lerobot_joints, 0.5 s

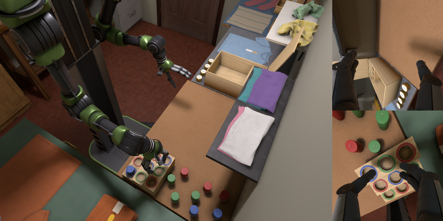R joints 8 -3 108 34 -83 105, 508 -249 936, 19 -9 -98, -43 -90 0, 52, tips 0 -35 145, 12 34 146, -12 34 146. L joints 4 -37 137 2 -82 -4, 376 213 1001, 84 0 -54, -54 0 -84, 126, tips 0 75 145, 12 -75 147, -12 -74 147. Torso joints 737. Base. Camera 757 -571 1909, -31 50 -81, 86 51 -1
{"right_j1.pos": 8.3, "right_j2.pos": -2.9, "right_j3.pos": 108.4, "right_j4.pos": 34.0, "right_j5.pos": -82.8, "right_j6.pos": 104.9, "right_grip.pos": 41, "right_thumb_x.pos": 0.0, "right_thumb_y.pos": -35.0, "right_thumb_z.pos": 145.2, "right_index_x.pos": 11.5, "right_index_y.pos": 34.4, "right_index_z.pos": 146.4, "right_middle_x.pos": -11.5, "right_middle_y.pos": 34.1, "right_middle_z.pos": 146.4, "left_j1.pos": 4.5, "left_j2.pos": -37.3, "left_j3.pos": 136.6, "left_j4.pos": 2.2, "left_j5.pos": -82.4, "left_j6.pos": -4.0, "left_grip.pos": 100, "left_thumb_x.pos": 0.0, "left_thumb_y.pos": 75.3, "left_thumb_z.pos": 145.2, "left_index_x.pos": 11.5, "left_index_y.pos": -74.6, "left_index_z.pos": 146.6, "left_middle_x.pos": -11.5, "left_middle_y.pos": -74.0, "left_middle_z.pos": 146.6, "t1.pos": 736.7, "forward.pos": 0.0, "left.pos": 0.0, "turn_left.pos": 0.0}

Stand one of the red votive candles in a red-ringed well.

{"right_j1.pos": 0.1, "right_j2.pos": 9.0, "right_j3.pos": 93.7, "right_j4.pos": 29.6, "right_j5.pos": -74.3, "right_j6.pos": 113.2, "right_grip.pos": 42, "right_thumb_x.pos": 0.0, "right_thumb_y.pos": -34.8, "right_thumb_z.pos": 145.2, "right_index_x.pos": 11.5, "right_index_y.pos": 34.5, "right_index_z.pos": 146.4, "right_middle_x.pos": -11.5, "right_middle_y.pos": 34.3, "right_middle_z.pos": 146.4, "left_j1.pos": 4.5, "left_j2.pos": -37.3, "left_j3.pos": 136.6, "left_j4.pos": 2.3, "left_j5.pos": -82.4, "left_j6.pos": -4.1, "left_grip.pos": 100, "left_thumb_x.pos": 0.0, "left_thumb_y.pos": 75.5, "left_thumb_z.pos": 145.1, "left_index_x.pos": 11.5, "left_index_y.pos": -74.5, "left_index_z.pos": 146.6, "left_middle_x.pos": -11.5, "left_middle_y.pos": -73.7, "left_middle_z.pos": 146.1, "t1.pos": 736.7, "forward.pos": 0.0, "left.pos": 0.0, "turn_left.pos": 0.0}
